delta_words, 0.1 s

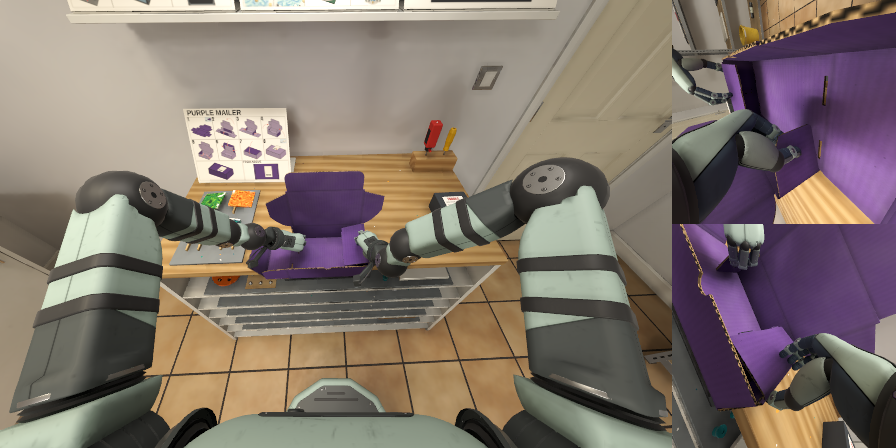R 88 593 385, 8 97 24, -39 -19 90, 50, tips 5 13 104, 18 74 105, 1 77 103, -11 74 102. L -134 627 445, -5 75 66, -97 -18 14, 0, tips 17 -33 104, 17 -43 106, 4 -39 102, -10 -37 100. Base. Head 0 50. Camera 1521, 0 77 64, 100 0 0

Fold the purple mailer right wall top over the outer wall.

R right 1 down 12 near 2 tipnear 3 ccw 1 tipright 1 close 14t507503501i499493500m502493502r500500500 L right 1 down 10 near 3 tipnear 1 open 1t501467481i499521489m500503499r500500500 B500500500 E501500
